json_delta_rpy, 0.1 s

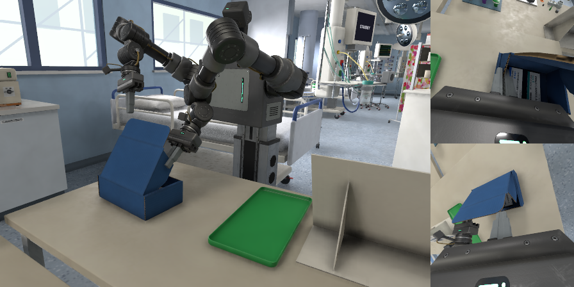R 535 -125 298, 26 29 -92, -2 -95 -30, 0. L 556 100 154, 76 3 -65, 6 -100 2, 2. Base. Camera 1109 769 459, -73 -63 -27, -65 76 2

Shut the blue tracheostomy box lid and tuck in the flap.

{"right": {"position": {"x": 1.5, "y": 22.1, "z": -0.2}, "rotation": {"roll": 0.8, "pitch": 2.6, "yaw": 1.3}}, "left": {"grip": 0.00}}
